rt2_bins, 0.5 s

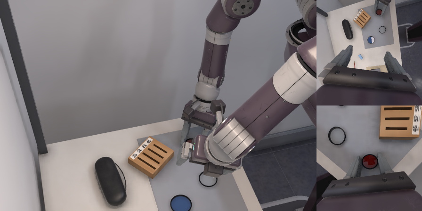R 379 -157 22, 29 33 -90, 76 -65 1, 47. L 457 100 305, 5 -40 -91, -92 34 -20, 94. Camera 725 659 1184, -18 -64 -75, -97 26 1

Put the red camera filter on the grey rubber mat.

0 129 129 124 128 128 128 136 128 128 128 128 128 128 0
